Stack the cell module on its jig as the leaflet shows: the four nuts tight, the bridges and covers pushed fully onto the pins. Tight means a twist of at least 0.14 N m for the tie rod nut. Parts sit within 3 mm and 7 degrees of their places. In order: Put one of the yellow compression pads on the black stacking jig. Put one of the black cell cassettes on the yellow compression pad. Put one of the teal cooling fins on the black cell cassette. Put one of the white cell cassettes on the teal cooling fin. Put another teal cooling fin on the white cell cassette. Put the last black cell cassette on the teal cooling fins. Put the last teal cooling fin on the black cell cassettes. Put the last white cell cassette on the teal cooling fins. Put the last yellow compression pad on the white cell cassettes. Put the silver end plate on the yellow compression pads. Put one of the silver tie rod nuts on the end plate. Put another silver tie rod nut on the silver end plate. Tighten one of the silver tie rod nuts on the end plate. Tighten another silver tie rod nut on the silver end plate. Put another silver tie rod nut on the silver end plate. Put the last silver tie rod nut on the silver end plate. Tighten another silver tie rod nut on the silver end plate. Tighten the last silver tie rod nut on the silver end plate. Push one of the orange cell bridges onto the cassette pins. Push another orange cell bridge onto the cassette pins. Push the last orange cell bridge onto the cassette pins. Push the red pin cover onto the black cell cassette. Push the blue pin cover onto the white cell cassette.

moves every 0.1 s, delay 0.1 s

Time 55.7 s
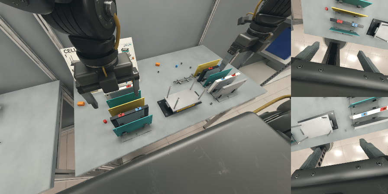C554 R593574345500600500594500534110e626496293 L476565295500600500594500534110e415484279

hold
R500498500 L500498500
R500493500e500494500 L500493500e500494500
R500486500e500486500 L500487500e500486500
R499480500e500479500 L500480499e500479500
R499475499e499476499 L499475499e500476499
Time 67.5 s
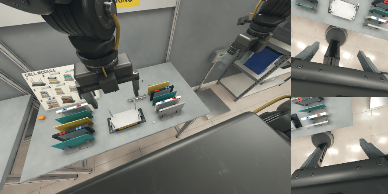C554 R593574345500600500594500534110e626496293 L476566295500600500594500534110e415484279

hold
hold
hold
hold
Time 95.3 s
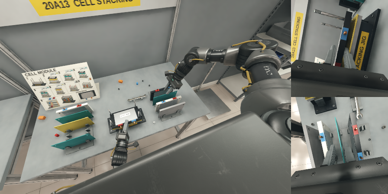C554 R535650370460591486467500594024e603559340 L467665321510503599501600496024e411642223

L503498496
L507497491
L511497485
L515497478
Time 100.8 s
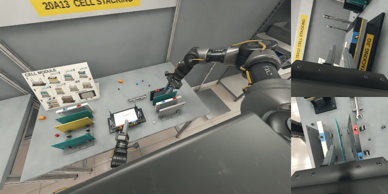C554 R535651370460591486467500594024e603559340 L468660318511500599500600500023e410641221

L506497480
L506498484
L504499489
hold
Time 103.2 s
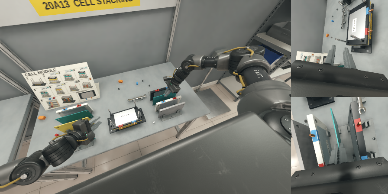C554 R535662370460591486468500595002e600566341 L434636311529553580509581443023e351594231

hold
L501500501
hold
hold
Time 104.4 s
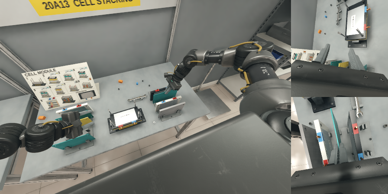C554 R535652370460591487468500595002e602560340 L425630312534569564513564424061e344568239

R476453491505499502500 L486485496480494496534
R474460489508498504500 L486486496480494496500
R475470487511497506500 L487485496480494496500
R476479484514496508500 L488485496481494496500
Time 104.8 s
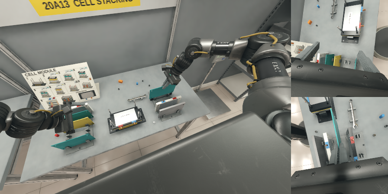C554 R527635367458591492467493594002e605552340 L419624311534581547522542412110e344554245

R478486483516495509500 L489485496483495496500
R479489482517495509500e512503492 L491488497486496497500
R479490483518495509500 L494492498490497498500
R478490482518495509500 L497496499494498499500
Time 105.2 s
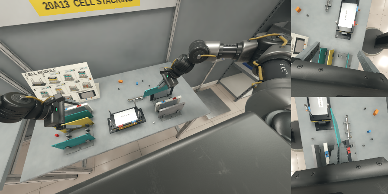C554 R517628361449586508463469588002e609553337 L414619310536588530530519407110e345546248

R478490482518495509500
R478488482518495509500
R479489482518495509500
R477491481518495509500
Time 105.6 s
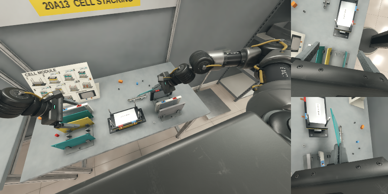C554 R509624355439575525463445575002e613557334 L414618310536590526532514406110e346544249

R475494480518496510500
R472498479518498510500
R471504478517501509500 L499500500
R471507477516503508500
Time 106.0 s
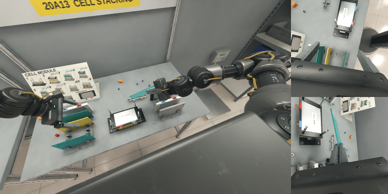C554 R499622347429559538467424556002e612568333 L414618310536590526532514406110e346544249

R474509478514504508500e481585472
R476509480513504507500e477592458
R475510480514504508500e469598442
R472511478515505508500
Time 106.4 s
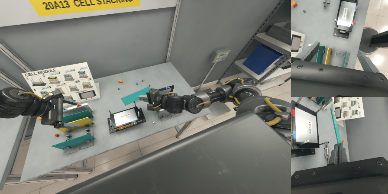C554 R488625339426544551477412542002e605598324 L414618310536590526532514406110e346544249

R471513476517506509500
R469514474518507509500
R468517473519507509500
R469521474518507508500e460533448
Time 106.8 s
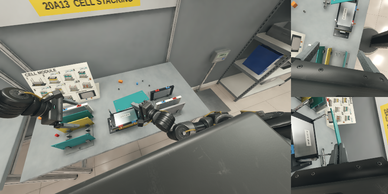C554 R477630330426524563489403523002e589630297 L414618310536590526532514406110e346544249

R473523477516506507500e466522461
R480522483512504505500e474514473
R488518489507503503500e484508483
R495512495
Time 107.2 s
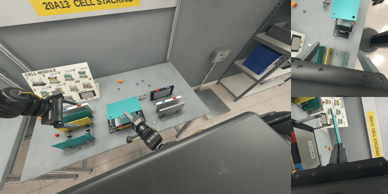C554 R467639322430503572499400503002e575640281 L414618310536590526532514406110e346544249

R499506498
hold
hold
R500500500
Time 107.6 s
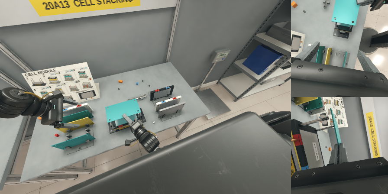C554 R465642320431501573500400501002e573641279 L414618310536590526532514406110e346544249

hold
R500500500501500501500
hold
hold
L501499499
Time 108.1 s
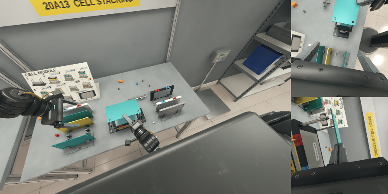C554 R465642320431500573500400500002e573641279 L414618310536590526532514406110e346544249

hold
hold
L500500500
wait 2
R501500500
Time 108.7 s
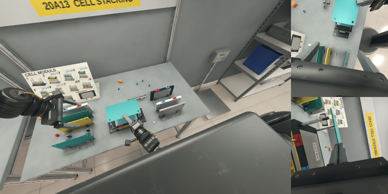C554 R465642320431500573500400500002e573641279 L414618309536590526532514406110e346544249

R501501500
R501503500501500500500
R501504499
R501504499
R500504500
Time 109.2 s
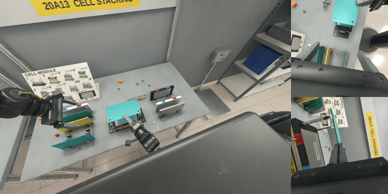C554 R466644320431500573500400500002e574641278 L414618309536590526532514406110e346544249

R500505500
R500505500
R500504500
R500503500
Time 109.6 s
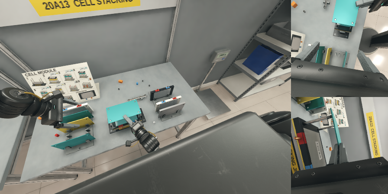C554 R466646320431500573500400500002e574641278 L414618309536590526532514406110e346544249

hold
hold
hold
R500503500 L496503504500500500460
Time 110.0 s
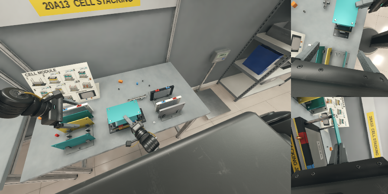C554 R466647320431500573500400500002e574641278 L414618309536590526532514406110e346544249

R500508500500500500500 L490506509499500500460
R500516500499500499500 L481512519498500499460
R500522500 L473516527497500499500e503505509
R500527500498500499500 L467520533497500499460e506506514
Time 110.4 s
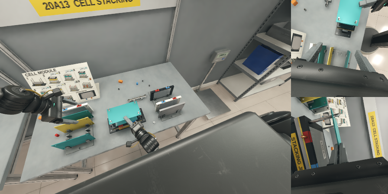C554 R465651320431501573499400501002e573641278 L409621315537590524532512406087e346546250

R500528500498500499500 L464521536497500499460e509505519
R500523500497500499500 L464522536496500499468
R501518500497500499500 L464522536496500499500
R501511500 L464522535497500499500
